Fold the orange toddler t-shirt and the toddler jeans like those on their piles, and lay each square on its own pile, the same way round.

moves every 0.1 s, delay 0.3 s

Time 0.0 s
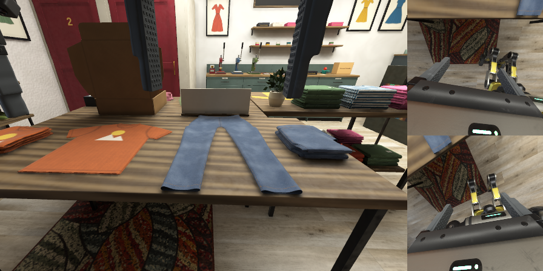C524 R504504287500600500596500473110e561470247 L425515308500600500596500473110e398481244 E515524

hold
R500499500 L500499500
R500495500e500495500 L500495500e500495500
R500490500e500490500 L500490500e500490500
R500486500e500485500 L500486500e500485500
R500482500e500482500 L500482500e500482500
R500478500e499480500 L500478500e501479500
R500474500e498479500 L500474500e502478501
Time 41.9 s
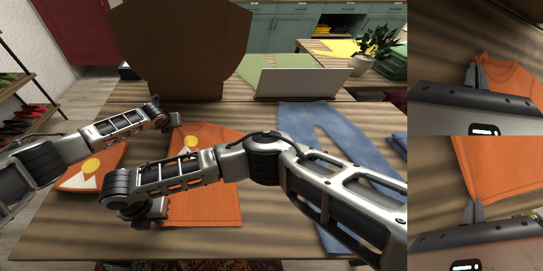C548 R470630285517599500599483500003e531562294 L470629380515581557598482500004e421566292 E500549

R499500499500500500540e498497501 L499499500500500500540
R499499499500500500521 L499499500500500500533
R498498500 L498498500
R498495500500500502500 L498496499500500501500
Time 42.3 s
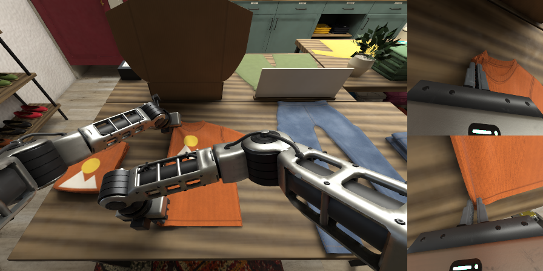C548 R470630285517598500598483500024e530562294 L470629380515581557598482500012e421566292 E500549

R498492500500500503500 L497492499
R498486500500500503500 L498486500500500502500
R498481500500500503500 L497481500
R499480500500500503500 L497480500500500501500
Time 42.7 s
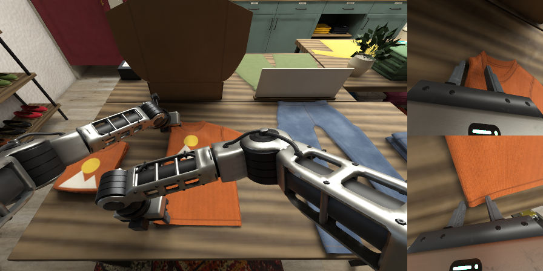C548 R469629284516599500599484500045e530561295 L469628380514581557599483500045e420566292 E500549

R499483500500500503500 L498483500500500501500
R500490500 L499490501
R500497500
L499500500
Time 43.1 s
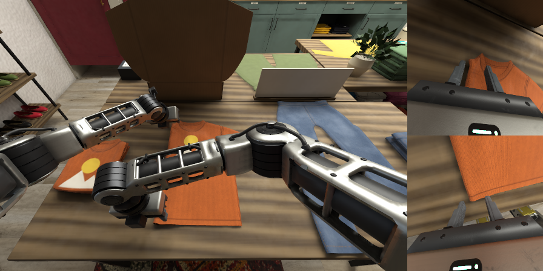C548 R468621284512599500599488500045e533559297 L468620380513581557599485500045e417563293 E500549

hold
R501500500 L501500500
R507500500 L508500500500500501500
R514500500500500501500 L515500500500500502500
R520500500 L520500500500500502500
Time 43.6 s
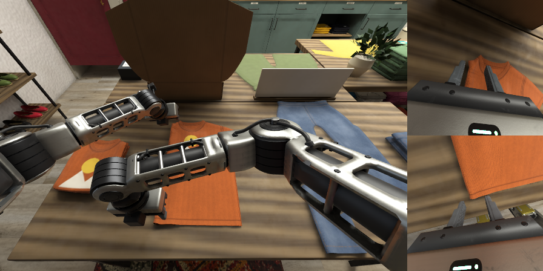C548 R468619284510599500599490500045e533558298 L468618380512581557599486499045e417562293 E500549

R523500500500500501500 L524500500500500502500
R525500501500500502500e527498507 L526500500500500503500e520498508
R527500501e529497506 L528500499500500503500e522497508
R529500501500500502500e530498504 L528500499500500503500
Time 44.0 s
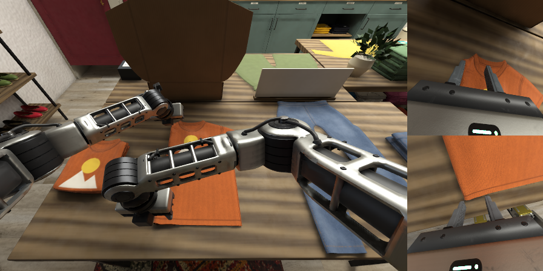C548 R473619284509600500600491500045e539558299 L473618380510581557599488500045e421562295 E500549

R528500500e532499503 L529500499500500503500
R527500500500500502500e531499501 L529500500501500503500
R527501500500500502500e531498500 L528500500501500503500
R527503501500500502500 L527502500500500503500
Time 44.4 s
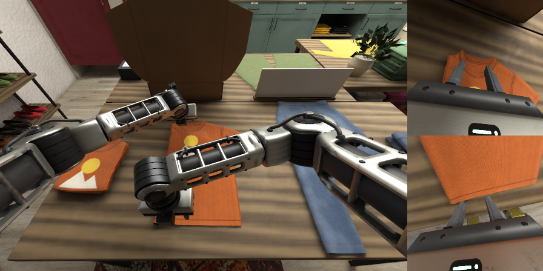C548 R485619285506600501600494500045e552558302 L485618380507582557600492499045e431562298 E500549

R526505501 L527505499
R525508500499500501500 L526508499500500502500
R523511500 L524512499500500502500
R519514500500500502500 L520513499
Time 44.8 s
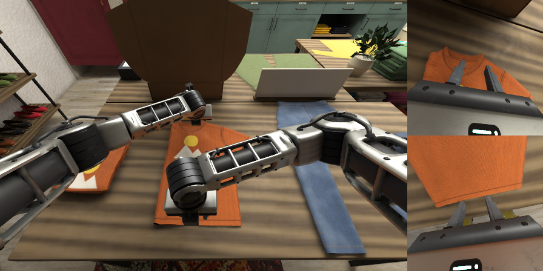C548 R497619285503600501600497500045e565557302 L497618380503582558600497500045e443562300 E500549

R514514501 L514513499500500501500
R508513501 L508513500
R503512500 L504512500
R502512500 L501511500
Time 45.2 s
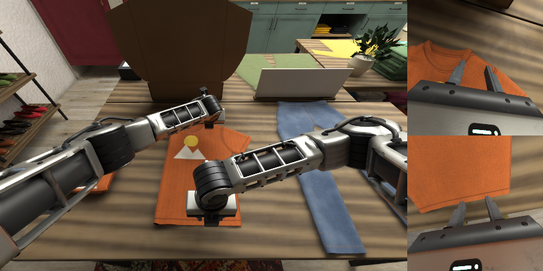C548 R507624285500600500600500500045e576558299 L507623379501582557600499500045e456562299 E500549

R501511500 L500511500
R500509500 L501510500
R500508500 L501508500
hold
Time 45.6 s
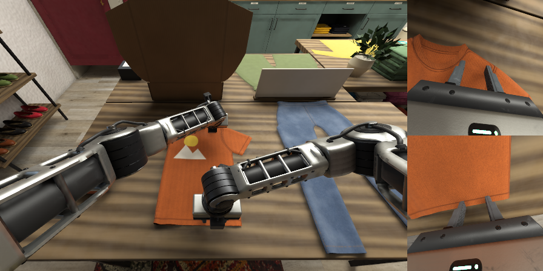C548 R509629285500600501600500500045e579560297 L510628379500582557600500500045e462563297 E500549

hold
hold
hold
hold
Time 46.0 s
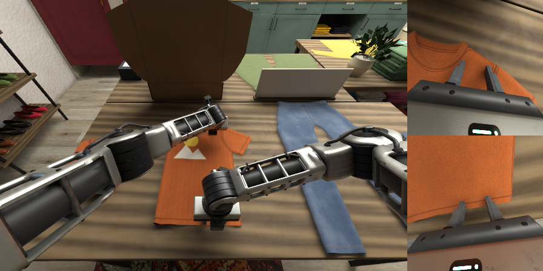C548 R509632285500600501600500500045e579562296 L510631380501582558600500500045e465563297 E500549

R500502500500500500497 L499502500500500500497
L499502500500500500496
R500502500500500500497
L500502500499500500497
R501502500500501500497
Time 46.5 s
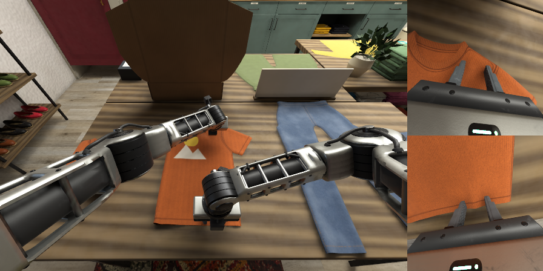C548 R509632285500600501600500500042e579562296 L510631380501582558600500499041e465563296 E500549

L499502500500500500497
R501502500500500500497
L499502500500500500497
R500502500499500500497
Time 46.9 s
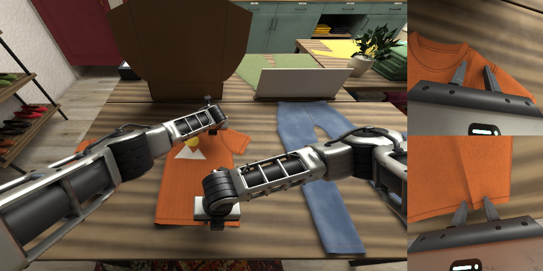C548 R509632285500600501600500500036e579562296 L510631380501582558600500499035e465563296 E500549

L499502500499500500497
R500502500500500500497
L499502500499500500497
R501502500500500500497
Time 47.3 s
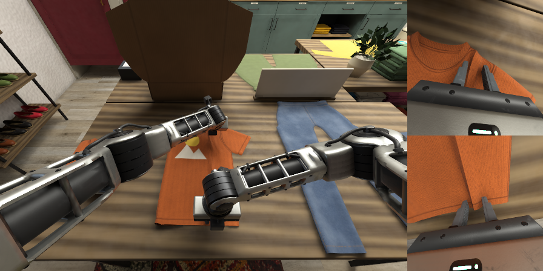C548 R509632285500600501600500500031e579562296 L510631380501581558600500499032e465563296 E500549

L499502500500499500497
R501502500500500500497
L500502500500500501497
R500502500500500500497
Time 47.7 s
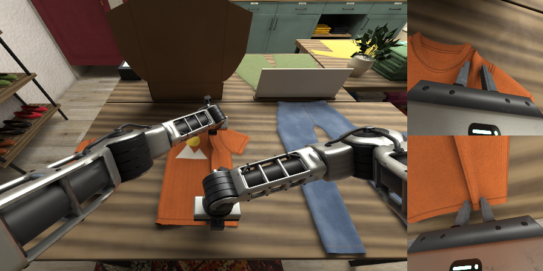C548 R509632285500600501600500500025e579562296 L510631380501582557600500499024e465563296 E500549

L499502500499500500497
R500502500500500500497
L499502500500500500497
R500502500499500500497
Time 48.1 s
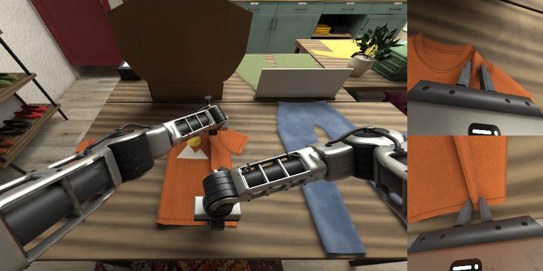C548 R509632285499600501600501500019e579562296 L510631380500582558600500499018e465563296 E500549

L499502500500500500497
R501502500500501500497
L499502500499499500497
R501502500500500499497
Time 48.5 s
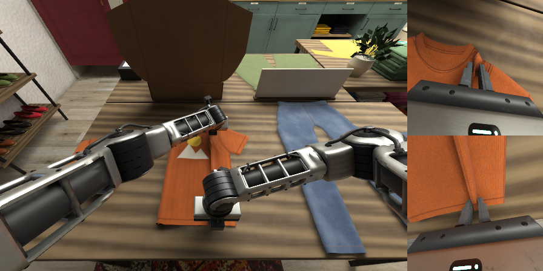C548 R509632285499600500600501500014e579562296 L510631380501582558600500499012e465563296 E500549

L499502500500500500497
R500502500500500500497
hold
hold
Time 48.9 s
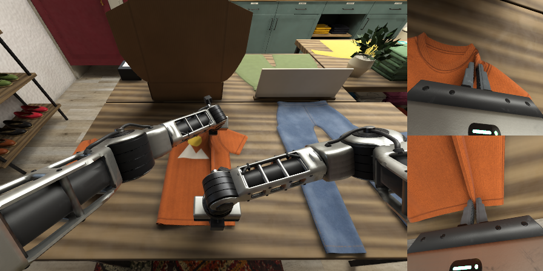C548 R509632285500600501600500500007e579562296 L510631380500582558600500500004e465563296 E500549

hold
L499502500499500500496
R501502500500500500508
Re499497502
R501502500500500500508 L499502500500500500508
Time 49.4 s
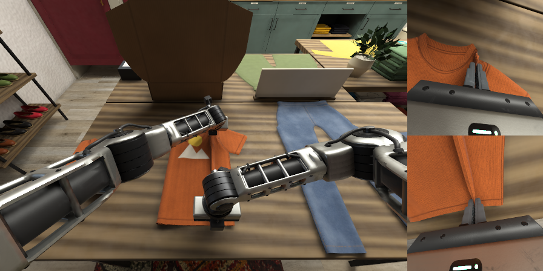C548 R509632285500600501600500500004e579562296 L510631380501581558600500499004e465563296 E500549

hold
hold
hold
hold
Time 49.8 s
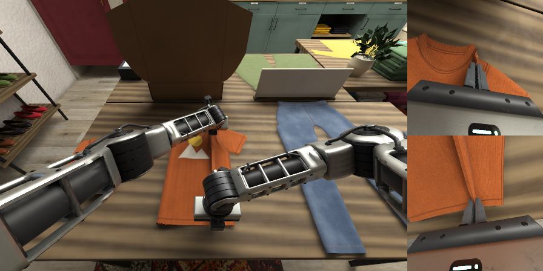C548 R509632285499600501600501500004e579561297 L510631380501582558600500499003e465563296 E500549

hold
L499502500499499501508
hold
L499502500500500500500
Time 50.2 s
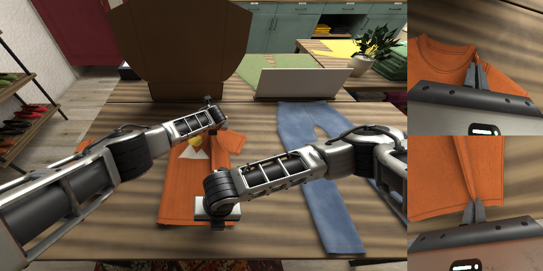C548 R509632285499600501600501500004e579561297 L510631380501582558600499499004e465563296 E500549

hold
hold
R500497500499500499504 L498497500499500500504
R499491500 L497491500
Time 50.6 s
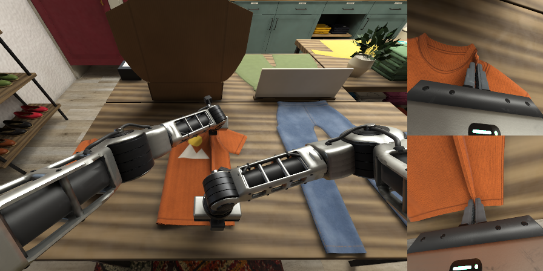C548 R509632285499600501600501500004e579561297 L510631380501582558600500499004e465563296 E500549

R497486500500500500500 L497485501
R496483499 L496483501
R495480499 L495481501
R494479500 L494479501e483492507
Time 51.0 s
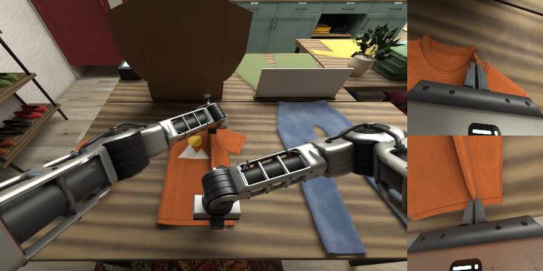C548 R509630285500600500600500500003e579560297 L510628379501582557600500499004e463563297 E500549

R492478500 L492478500
R490477500 L490477500
R488476499 L488476500
R486476500 L486476500
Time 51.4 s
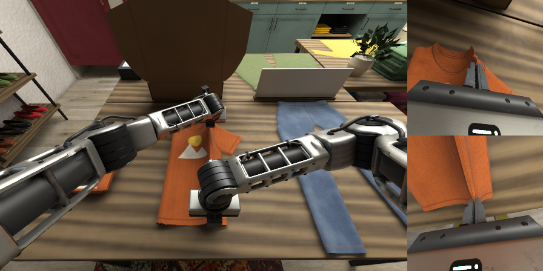C548 R507621285500600500600500500003e577557299 L507620380501582557600500499004e456561299 E500549

R484477500 L484477500
R483477500 L483477501
R481477500e479488507 L481478501
R479479500e477487507 L479479500
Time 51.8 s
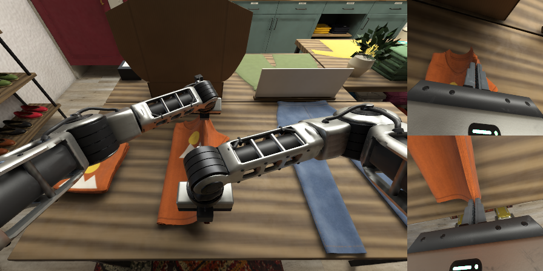C548 R501611285500600500600500500003e572554302 L502609380501582557600500499004e447558302 E500549

R477481500 L478480500
R477482500 L477482500e478491500
R476484500 L476485500e478492499
R475486500 L475487501e479493498
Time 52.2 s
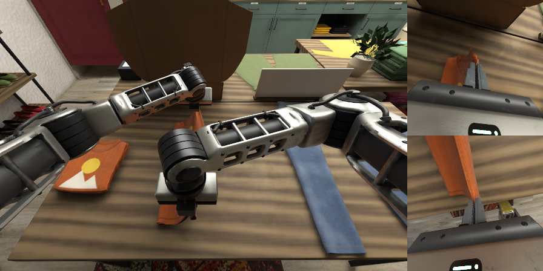C548 R492601285500600500600500500003e563549305 L493600380501582557600500499004e438555302 E500549

R475489500 L476489501
R476491500 L476490500
R477493500 L477493500
R479495500 L478495500
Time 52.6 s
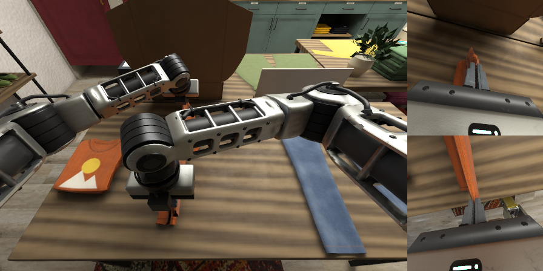C548 R482594285500600500600500500003e552546306 L483593380501582557600500499004e428552302 E500549

R481496500 L481497500
R482497500 L482498500
R484498500 L485498500
R487499500 L488499500
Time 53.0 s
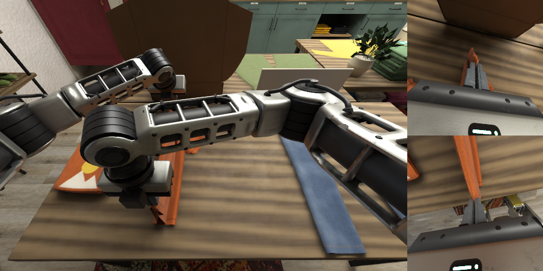C548 R472592285500600500600500500003e542544305 L473590380501582557600500499004e420551300 E500549

R493499500 L493500500
hold
hold
hold
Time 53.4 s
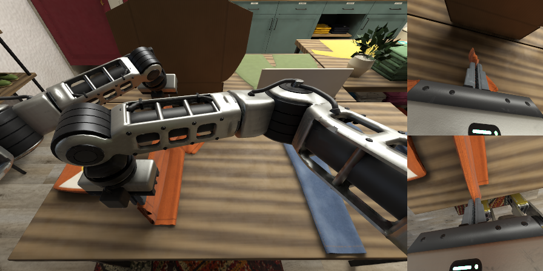C548 R466591285500600500600500500003e536543303 L467590380501582557600500499004e416551298 E500549

hold
hold
hold
R501504500 L500504501
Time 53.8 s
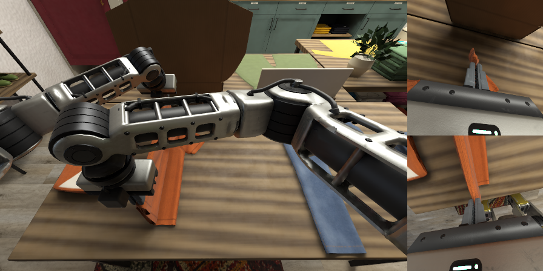C548 R466591285500600500600500500003e535543303 L467590380501582557600500499004e415551298 E500549

R502509500 L501508501
R502511501 L503511501
R503512500 L504512501
R505513500500500501500 L506513500500500501500
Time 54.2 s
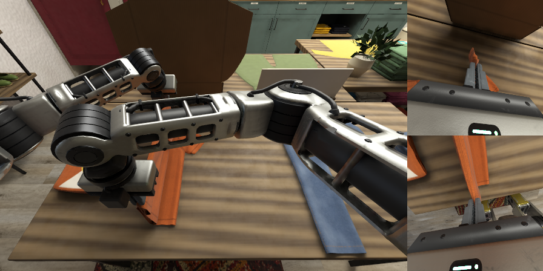C548 R466592285500600500600500500003e535543303 L467591380501582557600500499004e415551298 E500549

R507513500 L507513499
R510513500500500501500 L509513500501500502500
R512513500500500502500 L512513500
R515514500 L515514500500500502500e514502505
